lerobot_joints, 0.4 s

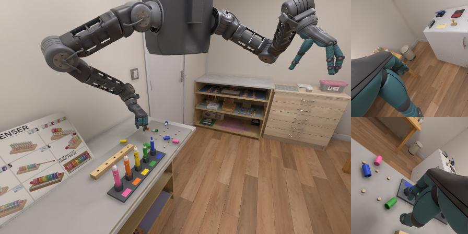R joints -11 71 -105 123 110 74 -73, -11 -272 129, 8 -15 -99, 94 34 2, 20, tips 15 23 125, 15 71 126, 6 43 74, -10 40 66. L joints 50 39 -42 118 38 -98 49, 543 168 477, 0 0 -100, -100 0 0, 96, tips 15 12 123, 21 -106 124, 4 -106 125, -13 -107 122. Torso joints 728. Base. Camera 749 -546 570, -75 50 -43, 56 83 -1
{"right_j1.pos": -11.3, "right_j2.pos": 71.2, "right_j3.pos": -105.1, "right_j4.pos": 122.9, "right_j5.pos": 109.7, "right_j6.pos": 73.9, "right_j7.pos": -73.1, "right_grip.pos": 20, "right_thumb_x.pos": 15.1, "right_thumb_y.pos": 22.5, "right_thumb_z.pos": 124.6, "right_index_x.pos": 15.0, "right_index_y.pos": 71.3, "right_index_z.pos": 125.9, "right_middle_x.pos": 6.2, "right_middle_y.pos": 43.1, "right_middle_z.pos": 73.9, "right_ring_x.pos": -10.0, "right_ring_y.pos": 40.0, "right_ring_z.pos": 65.7, "left_j1.pos": 49.8, "left_j2.pos": 39.2, "left_j3.pos": -41.9, "left_j4.pos": 117.6, "left_j5.pos": 37.7, "left_j6.pos": -97.5, "left_j7.pos": 49.3, "left_grip.pos": 100, "left_thumb_x.pos": 15.1, "left_thumb_y.pos": 12.0, "left_thumb_z.pos": 123.1, "left_index_x.pos": 21.1, "left_index_y.pos": -105.7, "left_index_z.pos": 124.2, "left_middle_x.pos": 4.0, "left_middle_y.pos": -106.2, "left_middle_z.pos": 125.3, "left_ring_x.pos": -12.5, "left_ring_y.pos": -106.9, "left_ring_z.pos": 121.5, "t1.pos": 728.2, "forward.pos": 0.0, "left.pos": 0.0, "turn_left.pos": 0.0}

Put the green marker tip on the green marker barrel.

{"right_j1.pos": -18.5, "right_j2.pos": 63.5, "right_j3.pos": -104.3, "right_j4.pos": 114.9, "right_j5.pos": 106.6, "right_j6.pos": 79.4, "right_j7.pos": -37.9, "right_grip.pos": 20, "right_thumb_x.pos": 15.0, "right_thumb_y.pos": 22.7, "right_thumb_z.pos": 124.6, "right_index_x.pos": 14.9, "right_index_y.pos": 71.3, "right_index_z.pos": 125.8, "right_middle_x.pos": 6.0, "right_middle_y.pos": 43.2, "right_middle_z.pos": 73.5, "right_ring_x.pos": -10.3, "right_ring_y.pos": 40.4, "right_ring_z.pos": 65.0, "left_j1.pos": 49.8, "left_j2.pos": 39.2, "left_j3.pos": -41.9, "left_j4.pos": 117.6, "left_j5.pos": 37.7, "left_j6.pos": -97.5, "left_j7.pos": 49.3, "left_grip.pos": 100, "left_thumb_x.pos": 15.1, "left_thumb_y.pos": 12.0, "left_thumb_z.pos": 123.1, "left_index_x.pos": 21.1, "left_index_y.pos": -105.7, "left_index_z.pos": 124.2, "left_middle_x.pos": 4.0, "left_middle_y.pos": -106.2, "left_middle_z.pos": 125.3, "left_ring_x.pos": -12.5, "left_ring_y.pos": -106.9, "left_ring_z.pos": 121.5, "t1.pos": 728.1, "forward.pos": 0.0, "left.pos": 0.0, "turn_left.pos": 0.0}
